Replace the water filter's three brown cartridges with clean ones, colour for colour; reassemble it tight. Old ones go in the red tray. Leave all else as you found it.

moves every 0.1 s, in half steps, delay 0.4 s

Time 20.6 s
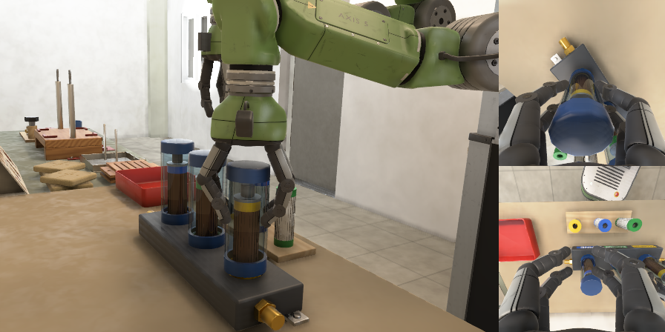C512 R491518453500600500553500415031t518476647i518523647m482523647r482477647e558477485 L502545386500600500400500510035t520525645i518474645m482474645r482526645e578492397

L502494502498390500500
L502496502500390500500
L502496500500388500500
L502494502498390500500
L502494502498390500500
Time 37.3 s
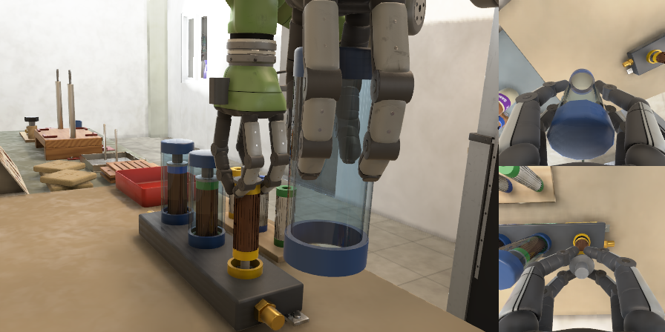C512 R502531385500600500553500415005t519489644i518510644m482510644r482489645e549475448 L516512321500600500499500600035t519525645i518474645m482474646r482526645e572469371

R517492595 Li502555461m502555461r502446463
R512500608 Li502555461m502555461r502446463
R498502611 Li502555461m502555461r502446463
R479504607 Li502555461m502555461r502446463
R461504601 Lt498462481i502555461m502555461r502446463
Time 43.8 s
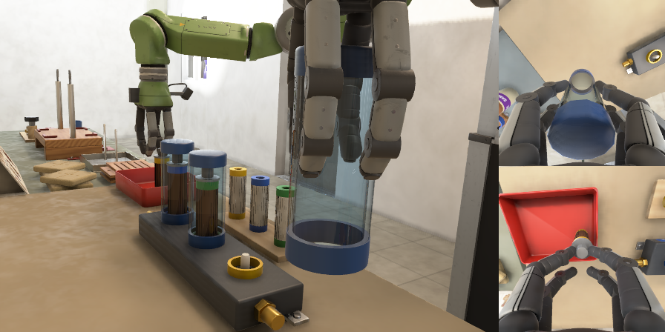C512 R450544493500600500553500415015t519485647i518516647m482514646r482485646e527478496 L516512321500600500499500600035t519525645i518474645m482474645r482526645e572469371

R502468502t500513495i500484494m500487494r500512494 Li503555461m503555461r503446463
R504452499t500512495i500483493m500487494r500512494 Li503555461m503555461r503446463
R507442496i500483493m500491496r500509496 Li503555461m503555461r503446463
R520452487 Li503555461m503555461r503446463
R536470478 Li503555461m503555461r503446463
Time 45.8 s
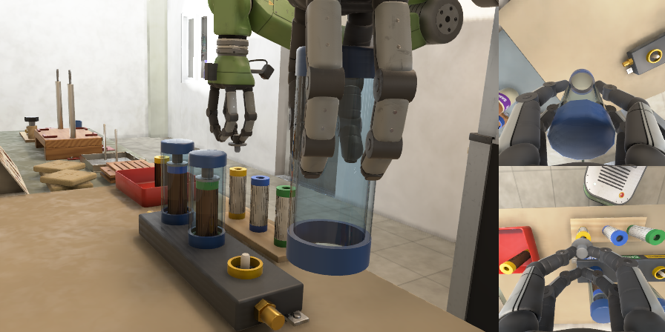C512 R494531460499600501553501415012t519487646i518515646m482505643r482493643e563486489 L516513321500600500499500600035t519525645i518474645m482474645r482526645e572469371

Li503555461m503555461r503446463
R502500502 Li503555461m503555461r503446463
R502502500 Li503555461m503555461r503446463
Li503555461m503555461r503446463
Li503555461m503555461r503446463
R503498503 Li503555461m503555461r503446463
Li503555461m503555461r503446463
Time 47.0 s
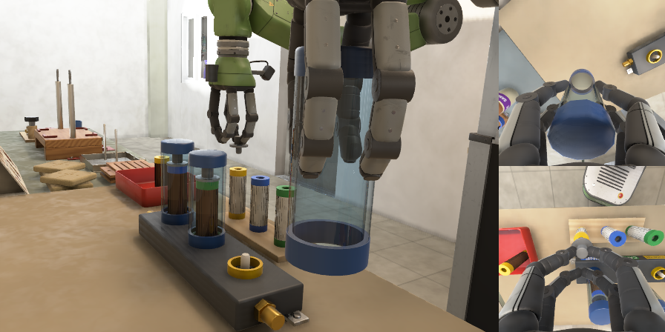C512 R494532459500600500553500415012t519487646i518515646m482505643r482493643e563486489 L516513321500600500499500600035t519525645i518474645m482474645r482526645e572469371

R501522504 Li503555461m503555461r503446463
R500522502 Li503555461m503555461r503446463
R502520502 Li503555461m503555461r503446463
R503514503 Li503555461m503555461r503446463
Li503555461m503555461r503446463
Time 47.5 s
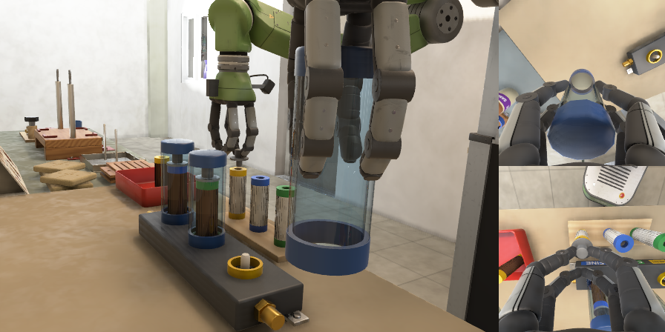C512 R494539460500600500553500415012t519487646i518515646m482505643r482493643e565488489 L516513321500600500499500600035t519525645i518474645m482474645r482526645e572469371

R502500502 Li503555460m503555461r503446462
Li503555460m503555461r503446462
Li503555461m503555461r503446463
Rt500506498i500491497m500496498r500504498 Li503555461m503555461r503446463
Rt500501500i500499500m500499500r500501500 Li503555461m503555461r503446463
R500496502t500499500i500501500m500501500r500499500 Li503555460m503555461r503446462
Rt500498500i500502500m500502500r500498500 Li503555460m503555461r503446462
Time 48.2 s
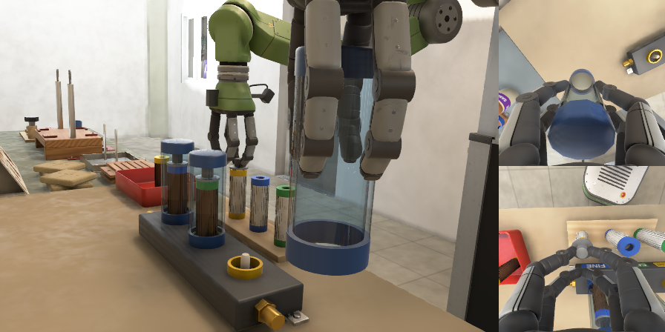C512 R494542460500600500553500415012t519487646i518515646m482505643r482493643e565490489 L516513321500600500499500600035t519525645i518474645m482474645r482526645e572469371

Ri500502500m500502500r500498500 Li503555460m503555461r503446462
R503500503t500497500i500502500m500503500r500497500 Li503555461m503555461r503446463
Rt500492500i500508500m500513502r500489502 Li503555461m503555461r503446463
Ri500506500m500514502r500488502 Li503555460m503555461r503446462
R507500505m500513502r500489502 Li503555460m503555461r503446462
R514502509 Li503555460m503555461r503446462
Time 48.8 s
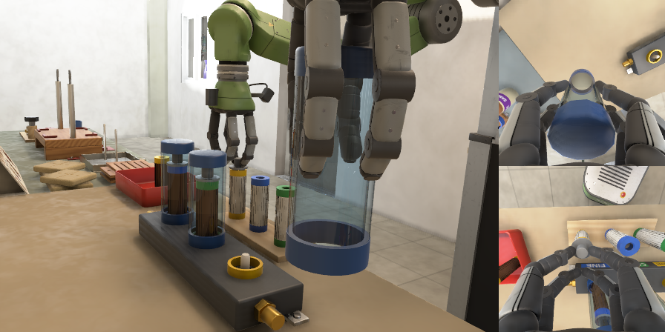C512 R494542460500600500553500415017t519484647i518518647m482507644r482491644e565490489 L516513321500600500499500600035t519525645i518474645m482474645r482526645e572469371

R519508510m500504501r500496501 Li503555461m503555461r503446463
R519516510 Li503555461m503555461r503446463
R514522509 Li503555460m503555461r503446462
R508522506 Li503555460m503555461r503446462
R501516504t500506500i500494500m500494500r500505500 Li503555460m503555461r503446462
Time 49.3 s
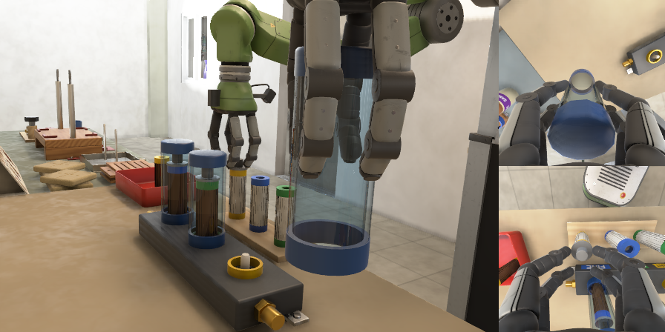C512 R496543461500600500553500415031t519476647i518524647m482522646r482478646e567491490 L516513321500600500499500600035t519525645i518474645m482474645r482526645e572469371

R500510502t500512500i500489500m500489500r500511500 Li503555460m503555461r503446462
Rt500504499i500495499m500495499r500505499 Li503555461m503555461r503446463
Rt500511496i500484494m500484494r500516495 Li503555460m503555460r503446462
Rt500503500i500497500m500496500r500503500 Li503555460m503555461r503446462
Rt500500501i500501501m500501501r500499501 Li503555460m503555461r503446462
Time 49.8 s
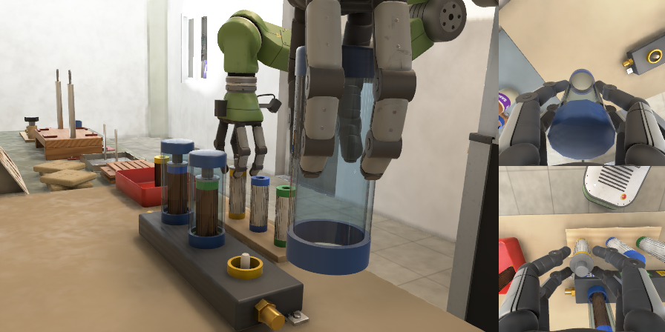C512 R498548462500600500553500415026t519479647i518521647m482521647r482478646e569493491 L516513321500600500499500600035t519525645i518474645m482474645r482526645e572469371

Rt500505498i500492497m500492497r500508497 Li503555460m503555461r503446462
Rt500514493i500478489m500478489r500522489 Li503555460m503555461r503446462
Rt500520489i500470483m500470483r500530483 Li503555460m503555461r503446462
Rm500473485r500527485 Li503555460m503555461r503446462
Rm500475486 Li503555460m503555461r503446462
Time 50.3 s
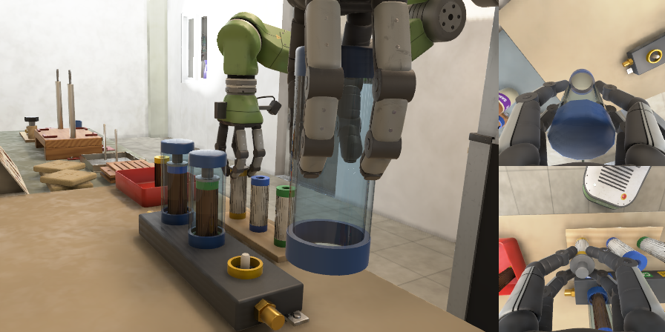C512 R498548462500600500553500415012t519486646i518514646m482514646r482486646e569493491 L516512321500600500499500600035t519525645i518474645m482474645r482526645e572469371

R502490502i500474485r500527485 Li503555460m503555461r503446462
R502478502 Li503555460m503555461r503446462
R501462504 Li503555460m503555461r503446462
R503448503 Li503555460m503555461r503446462
R502430502 Li503555460m503555461r503446462
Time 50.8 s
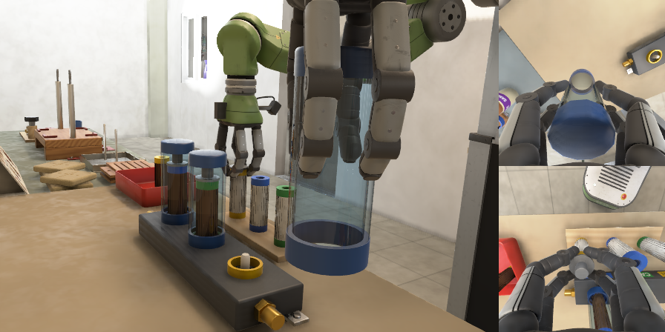C512 R498548462500600500553500415005t520489644i518510644m482509644r482489644e569493491 L516513321500600500499500600035t519525645i518474645m482474645r482526645e572469371

R502412498 Li503555460m503555461r503446462
R503412487 Li503555460m503555461r503446462
R506428470 Li503555460m503555461r503446462
R510450446 Li503555460m503555461r503446462
R515472421 Li503555460m503555461r503446462
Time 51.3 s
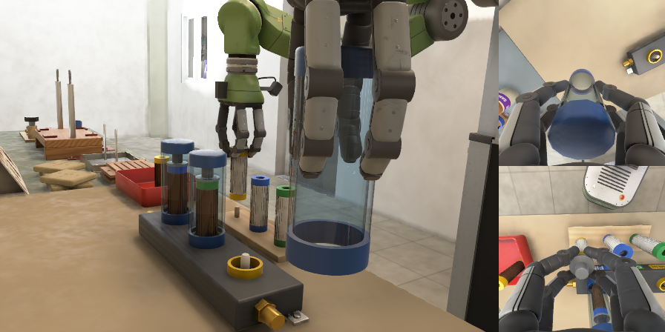C512 R498534462500600500553500415005t520490644i518511644m482509644r482489644e568486491 L516513321500600500499500600035t519525645i518474645m482474645r482526645e572469371

R516490406t498516492 Li503555460m503555461r503446462
R516498400 Li503555460m503555461r503446462
R518498398 Li503555460m503555461r503446462
R518498400 Li503555460m503555461r503446462
R516498400e477490446 Li503555460m503555461r503446462
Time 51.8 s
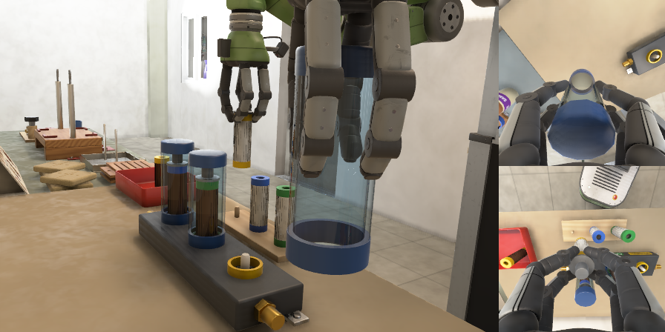C512 R500520448500600501553501415005t520490644i518511644m482509644r482489644e563480484 L516512321500600500499500600035t519525645i518474645m482474645r482526645e572469371

R512500399 Li503555460m503555461r503446462
R506498398 Li503555460m503555461r503446462
R499498398 Li503555460m503555461r503446462
R496502400 Li503555460m503555461r503446462
R493508405 Li503555460m503555461r503446462
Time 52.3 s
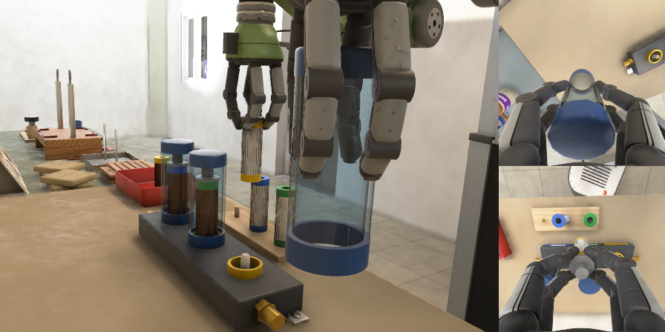C512 R504520419500600501553501415005t519489644i518511644m482509644r482489644e557478469 L516512321500600500499500600035t519525645i518474645m482474645r482526645e572469371

R493522422 Li503555460m503555461r503446462
R494544446 Li503555460m503555461r503446462
R495552470 Li503555460m503555461r503446462
R500546490 Li503555460m503555461r503446462
R500530502i501474485m501475485r501527484 Li503555460m503555461r503446462
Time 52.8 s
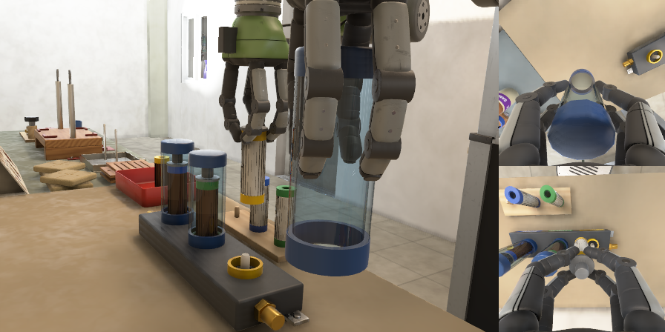C512 R504522392501600501553501415005t519489644i518511644m482509644r482489644e549473450 L516513321500600500499500600035t519525645i518474645m482474645r482526645e572469371

Li503555460m503555461r503446462
R501502504 Li503555460m503555461r503446462
Li503555460m503555461r503446462
Ri501474485m501475485r501527484 Li503555460m503555461r503446462
R502502502i501474485m501475485r501527484 Li503555460m503555461r503446462
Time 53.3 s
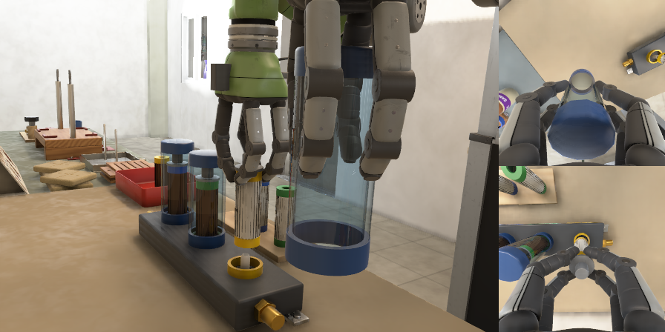C512 R503533385500600501553500415005t519489644i518511644m482509644r482489644e548477448 L516512321500600500499500600035t519525645i518474645m482474645r482526645e572469371

R500510500i501474485m501475485r501527484 Li503555460m503555461r503446462
R500518500i501474485m501475485r501527484 Li503555460m503555461r503446462
R502524502i501474485m501475485r501527484 Li503555460m503555461r503446462
R503526505i501474485m501475485r501527484 Li503555460m503555461r503446462
R504526507i501474485m501475485r501527484 Li503555460m503555461r503446462
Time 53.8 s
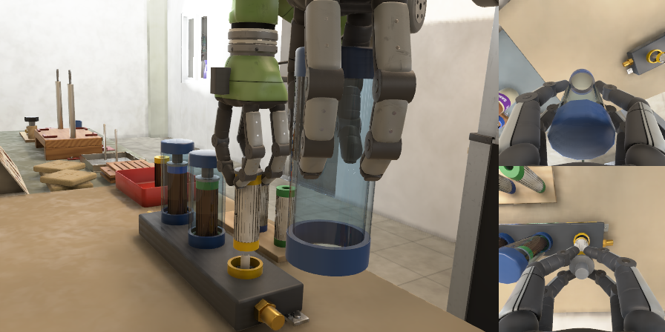C512 R503534385500600500553500415005t519489644i518511644m482509644r482489644e548477447 L516513321500600500499500600035t519525645i518474645m482474645r482526645e572469371

R504536509i501474486m501475486r501527485 Li503555460m503555460r503446462
R504540509i501474486m501475486r501527485 Li503555460m503555460r503446462
R504542509i501474486m501475486r501527485 Li503555460m503555461r503446462
R504540509i502474486m502475486r501527485 Li503555460m503555461r503446462
R504534509 Li503555460m503555461r503446462
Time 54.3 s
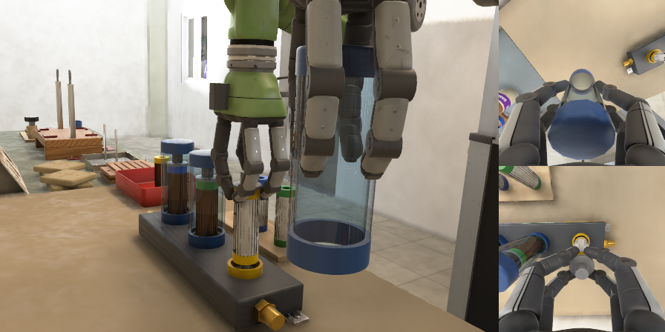C512 R503539385500600499553500415005t519490644i518511644m482509644r482489644e548479447 L516512321500600500499500600035t519525645i518474645m482474645r482526645e572469371

Li503555460m503555461r503446462
Li503555460m503555461r503446462
Li503555460m503555461r503446462
Li503555460m503555461r503446462
R504528509 Li503555460m503555461r503446462
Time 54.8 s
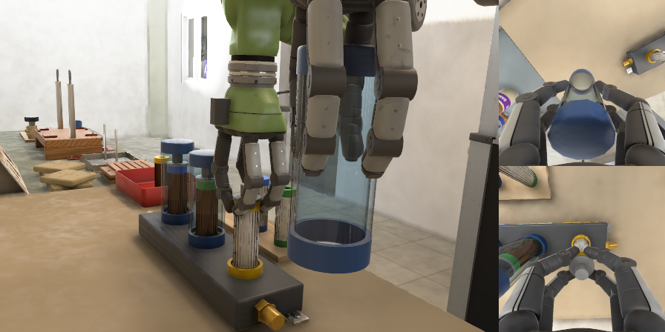C512 R503542385499600499553499415005t519490644i518511644m482509644r482489644e548480448 L516512321500600500499500600035t519525645i518474645m482474645r482526645e572469371

R504518507 Li503555460m503555461r503446462
R503510505t499508496i500486494m500487494r500514494 Li503555460m503555461r503446462
R501502506t499500500i500499500m500499500r500501500 Li503555460m503555461r503446462
R501498504t500499500i500501500m500501500r500499500 Li503555460m503555461r503446462
Rt500499500i500502500m500501500r500499500 Li503555460m503555461r503446462
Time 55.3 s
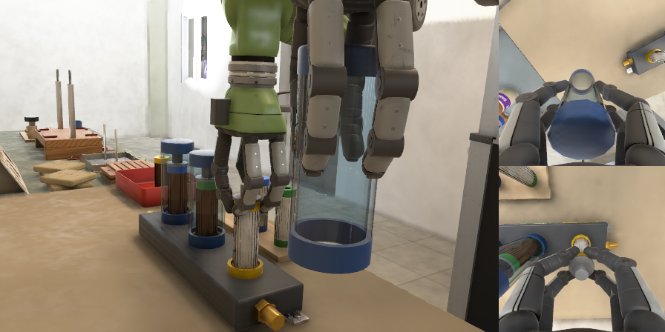C512 R503542385499600499553499415005t520490644i518511644m482509644r482489644e548480448 L516512321500600500499500600035t519525645i518474645m482474645r482526645e572469370

R503500505t500498500i500502500m500501500r500498500 Li503555460m503555461r503446462
Rt500498500i500502500m500502500r500498500 Li503555460m503555461r503446462
R503500503t499491501i500509501m500511501r500491501 Li503555460m503555461r503446462
Rt498488502i500511502m500514502r500489502 Li503555460m503555461r503446462
R503490503i500511502m500514502 Li503555460m503555461r503446462
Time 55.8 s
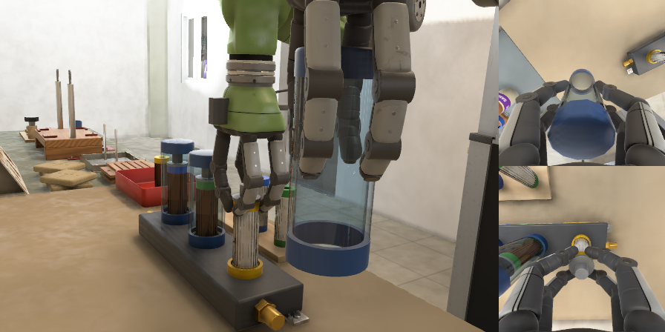C512 R502542385500600500553500415009t520488644i518513644m482511644r482487645e548480448 L516513321500600500499500600035t519525645i518474645m482474645r482526645e572469371

R503474503t499496501i500505501m500506501r500496501 Li503555460m503555461r503446462
R501450504m500501500 Li503555460m503555461r503446462
R501424504 Li503555460m503555461r503446462
R505416511m500499500 L501498512i503555460m503555461r503446462
R508426525 L498498527i503555460m503555461r503446462
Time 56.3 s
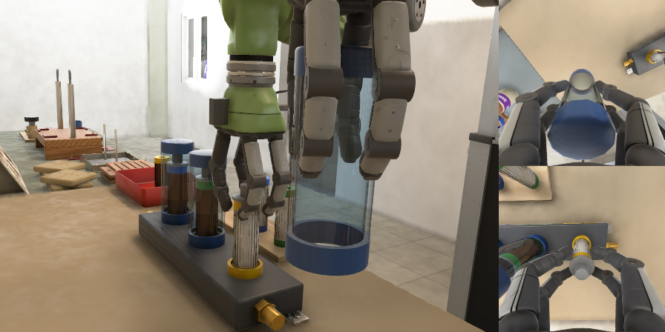C512 R503541385500600500553500415032t518476646i518524646m482525646r482476646e549479448 L516512321500600500499500600035t519525645i518474645m482474645r482526645e572469371

R511450551 L493498553i503555460m503555461r503446462
R516472578 L486496581i503555460m503555461r503446462
R520488596 L482496600i503555460m503555461r503446462
R522496606 L480498609i503555460m503555461r503446462e508510545
R520500606e517510539 L481500607i503555460m503555461r503446462e505518540
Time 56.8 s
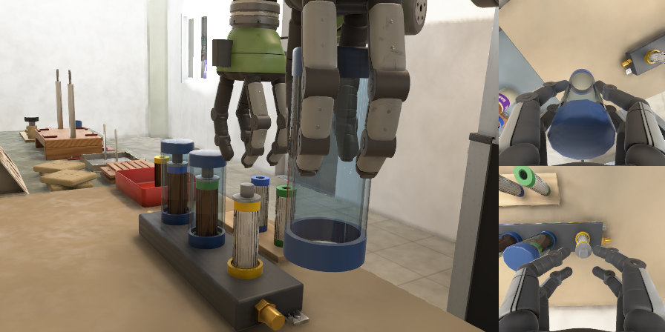C512 R503522388500600499553500415033t518476646i518524646m482525646r482476647e550475451 L515513324500600500499500600035t519525645i518474645m482474645r482526645e573469374

R519502604 L481500605i503555460m503555461r503446462e503518538
R521504604e521512540 L478500603i503555460m503555461r503446462e500516535
R522502608 L479500607i503555460m503555461r503446462e498510535
R522502608e525508539 L479500605i503555460m503555461r503446462e499502533
R524500607 L481498605i503555460m503555461r503446462
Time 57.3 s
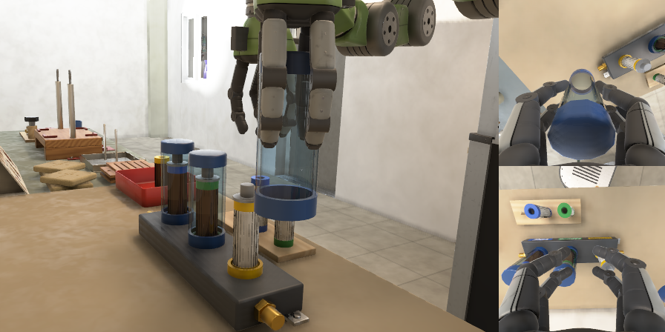C512 R508519414500600500553500415033t518476646i518524646m482524646r482476647e559481470 L510513352500600499499501600035t519525645i518474645m482474645r482526645e576472387

R522502608 L485498587i503555460m503555461r503446462
R522502608 L489500562i503555460m503555461r503446462
R521502604 L495498534i503555460m503555461r503446462
R521502600 Li503555460m503555461r503446462
R519502584 Li503555460m503555461r503446462
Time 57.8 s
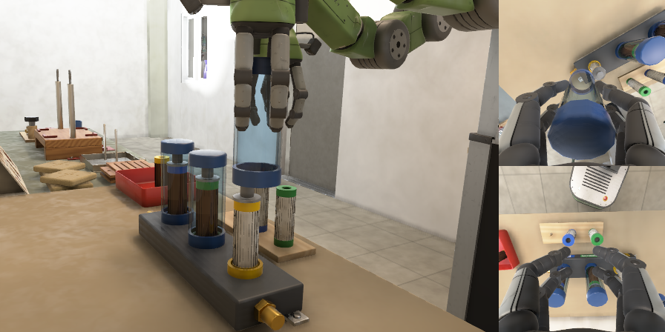C512 R513520442500600499553499415033t518476646i518524646m482524646r482476647e572485488 L504513380500600499499501600035t519525645i518474645m482474645r482526645e576472396

R513502559 L502500500i503555460m503555461r503446462
R508500535 Li503555460m503555461r503446462
Li503555460m503555461r503446462
Re505492503 Li503555460m503555461r503446462
Li503555460m503555461r503446462
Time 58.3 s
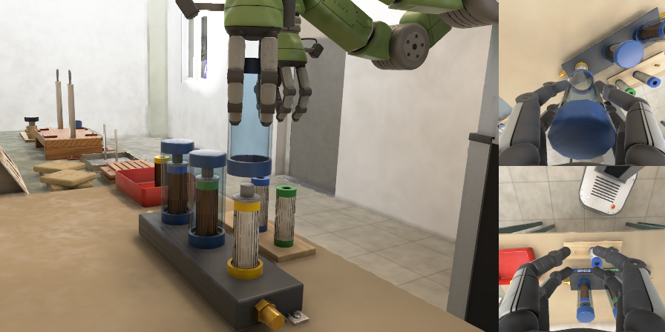C512 R518520468500600499553499415033t518476646i518524646m482524646r482476647e585485498 L502513386500600500499500600035t519525645i518474645m482474645r482526645e576472397

Li503555460m503555461r503446462
R502500502 Li503555460m503555461r503446462
Li503555460m503555461r503446462
L502498500i503555460m503555461r503446462
L503500497i503555460m503555461r503446462
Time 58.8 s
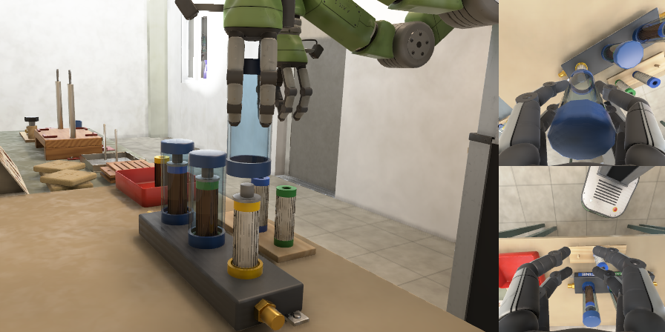C512 R519520470500600500553500415033t518476646i518524646m482524646r482476647e586484498 L502513386500600500499500600035t519525645i518474645m482474645r482526645e576472397

Li503555460m503555461r503446462
L502498500i503555460m503555461r503446462
Li503555460m503555461r503446462
Li503555460m503555461r503446462
L502500502i503555460m503555461r503446462
L502512500i503555460m503555461r503446462
L502530500i503555460m503555461r503446462
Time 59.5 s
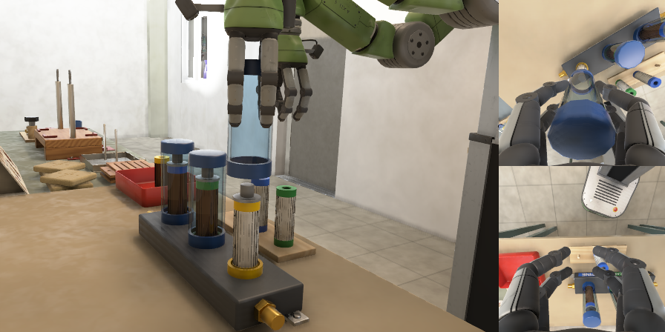C512 R519520471500600500553500415033t518476646i518524646m482524646r482476647e586484498 L502513385500600500499500600035t519525645i518474645m482474645r482526645e576472397

L502548500i503555460m503555461r503446462e502538500
L504564501i503555460m503555461r503446462
L504572501i503555460m503555461r503446462
L502570500i503555460m503555461r503446462
L502568500i503555460m503555461r503446462
L502562502i503555460m503555461r503446462
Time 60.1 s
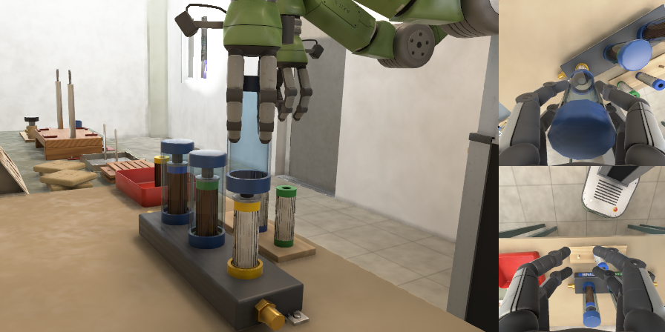C512 R519520471500600500553500415033t518476646i518524646m482524646r482476647e586484498 L502522385500600500499500600035t519525645i518474645m482474645r482526645e576479397

L502546502i503555460m503555461r503446462
L502528502i503555460m503555461r503446462
L502518500i503555460m503555461r503446462
L502512500i503555460m503555461r503446462
L502506500i503555460m503555461r503446462
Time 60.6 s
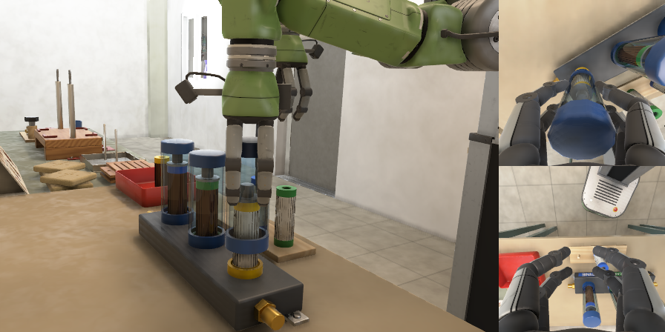C512 R519520471500600500553500415033t518476646i518524646m482524646r482476647e586484498 L503540385501600500499500600035t519525645i518474645m482474645r482526645e578487397

Li503554461m503554461r503445462
Li503554461m503554461r504446462
Li503554461m503554461r504446462
L504502499500508500500i503554461m503554462r504446462
L504502499500546500500i503554461m503554462r504445462
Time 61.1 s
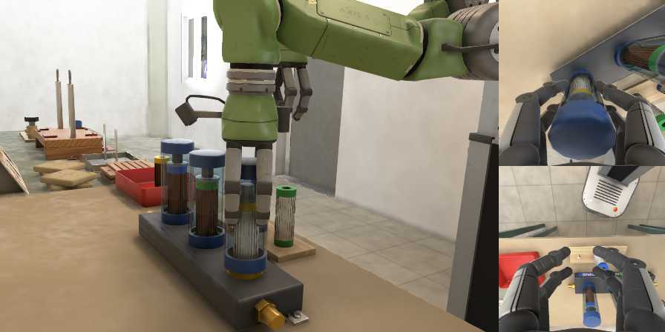C512 R519520471500600500553500415033t518476646i518524646m482524646r482476647e586484498 L502544386500600500499500600036t519526645i518474645m482474645r482526645e578489397

L502502500500588500500i503554461m503554462r504445462
L502502500500608500500i503554461m503554462r504446462
L504502499500612500500i503554461m503554462r504445462
L504502499500612500500i503554461m503554462r504446462
L504502499500612500500i503554461m503554462r504446462
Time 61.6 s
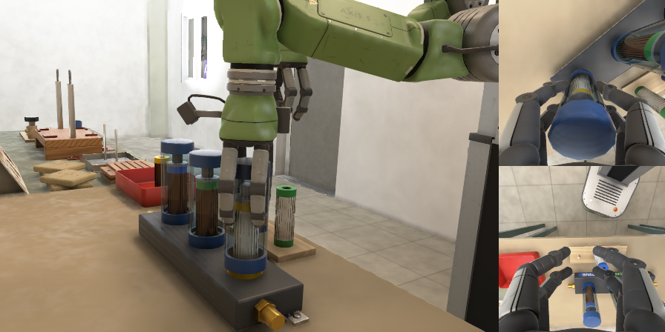C512 R519520471500600500553500415033t518476646i518524646m482524646r482476647e585484498 L502544386500600500532500595036t519526645i518474645m482474645r482526645e578490397

L504502499500612500500i503554461m503554462r504446462
L504502499500612500500i503554461m503554462r504446462
L502502500500612500500i503555461m503554462r504446462
L502502500500612500500i503555461m503554462r504446462
L502502500500612500500i503554461m503554462r504446462
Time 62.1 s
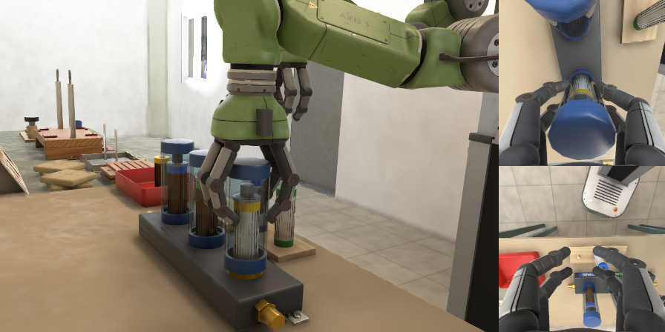C512 R519520471500600500553500415033t518476646i518524646m482524646r482476647e585484498 L502544386500600500598500520036t519525645i518474645m482474645r482526645e578493397

L502502500500612500500i503554461m504554462r504446462
L502502500500612500500i503554461m504554462r504446462
R502498500 L502502500500612500500i503554461m504554462r504446462
L502502500500612500500i503554461m504554462r504446462
L502502500500612500500i503554461m504554462r504446462
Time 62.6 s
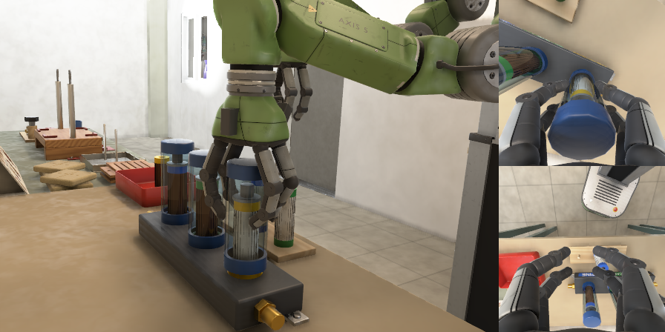C512 R519520471500600500553500415033t518476646i518524646m482524646r482476647e585484498 L502544386500600500566500425036t519526645i518474645m482474645r482526645e577496397

L502502500500612500500i503555461m504554462r504446462
L502502500500612500500i503554461m504554462r504446462
L502502500500610500500i503554461m504554462r504446462
L502502500500612500500i503554461m504554462r504446462
L502502500500612500500i503554461m504554462r504446462
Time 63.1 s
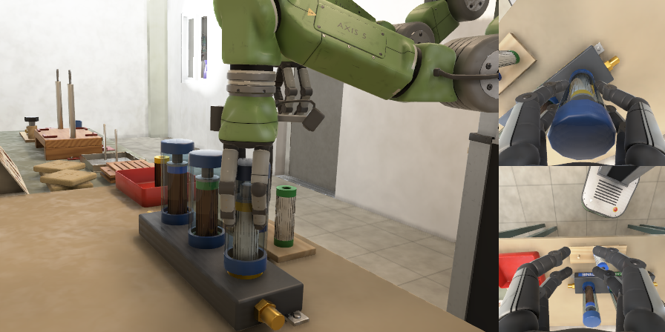C512 R519520471500600500553500415033t518476646i518524646m482524646r482476647e585484498 L502545386500600500468500405036t519525645i518474645m482474645r482526645e577499397

L502502500500608500500t499470487i502545474m502545475r502455475
L502502500500586500500t500489497i501518495m501518495r501482495
L502502500500562500500t500501500i500500501m500500501r500500501
L502502500500536498500t500501500i500499500m500499500r500501500
Lt499501500i500499500m500499500r500501500
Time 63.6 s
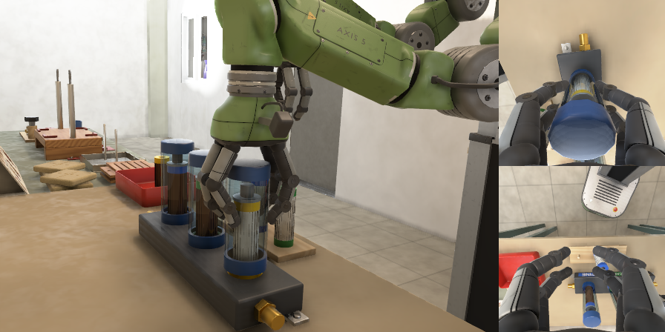C512 R519520471500600500553500415033t518476646i518524646m482524646r482476647e585484498 L502545386500600500402500479036t519526645i518474645m482474645r482526645e576502397

L502504500500500500500t499502500i500499500m500499500r500501500
L504502499500486500500t499506500i500495500m500495500r500505500
L504500499500448500500t500509500i500492500m500492500r500509500
L502500500500410502500t500508500m500492500r500509500
L502498502500392502500t500504501m500495501r500505501
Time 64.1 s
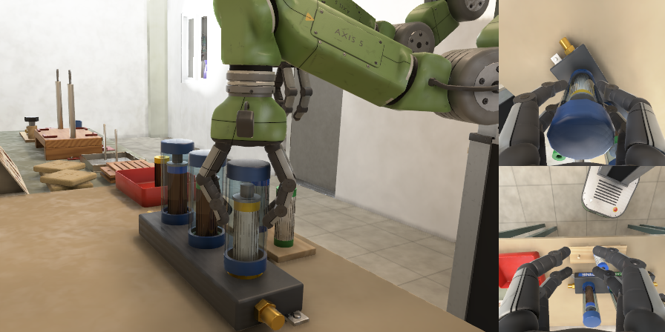C512 R519520471500600500553500415033t518476646i518524646m482524646r482476647e585484498 L502545386500600500400500508042t519528646i518471646m482471646r482529646e576503397

L502498502500390500500i500498501m500499501
L502498502500390500500r500499501
L502498502500390500500r500499500
L502498500500390500500
L500498500500390500500
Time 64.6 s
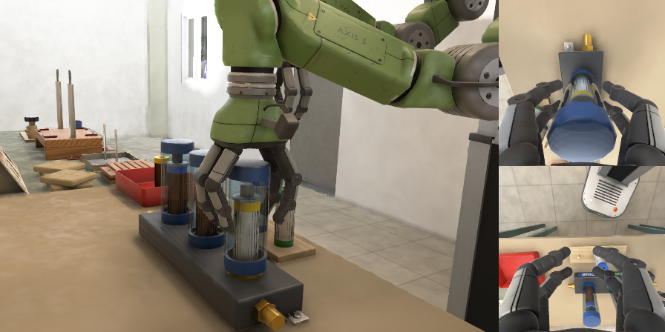C512 R519520471500600500553500415033t518476646i518524646m482524646r482476647e586484498 L502545385500600500424500435059t518537647i518463646m482462647r482538647e577500397

L502498500500390500500
L502498502500390500500
L502500502500390500500
L502498502500390500500
L502498500500390500500
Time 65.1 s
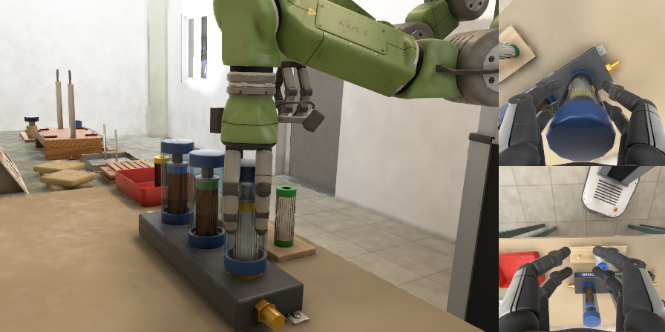C512 R519520471500600500553500415033t518476646i518524646m482524646r482476647e586484498 L502545385500600500518500402059t518537647i518463647m482463647r482537647e577496397

L502498500500390500500
L502498500500390500500
L502498500498390500500
L502498502498390500500
L502498502500390500500
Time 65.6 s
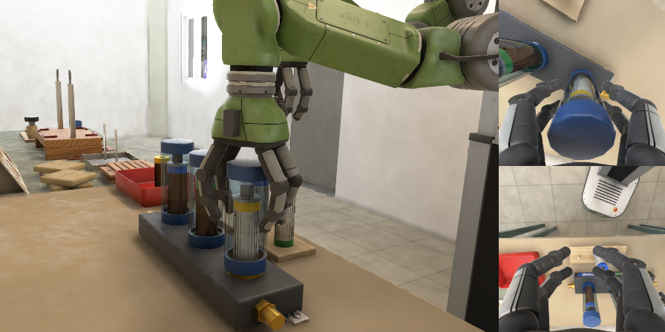C512 R519520471500600500553500415033t518476646i518524646m482524646r482476647e586484498 L503545386501600500594500467059t518537647i518463647m482463647r482537647e578491397

L502498500500390502500
L502500500500388502500
L502498502500388500500
L502498502500396500500
L502498500500420500500
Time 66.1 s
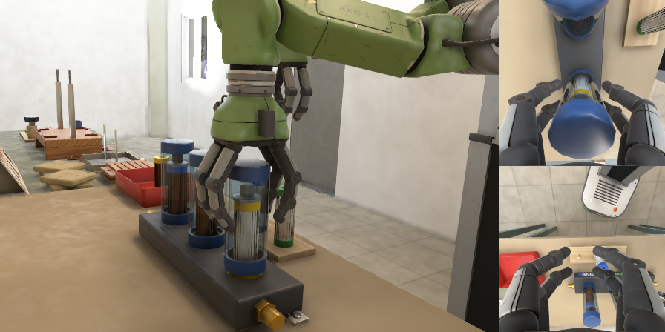C512 R519520471500600500553500415033t518476646i518524646m482524646r482476647e586484498 L502545385500600500576500565059t518537647i518463647m482463647r482537647e579486397

L502498500500448500500t500497500i500503500m500503500r500497500
L502498500500472500500t500491500i500509500m500509500r500491500
L502498502500488500500t500488500i500512500m500512500r500488500
Lt500494498i500509498m500509498r500491498
Lt500481493i500528490m500528490r500472490
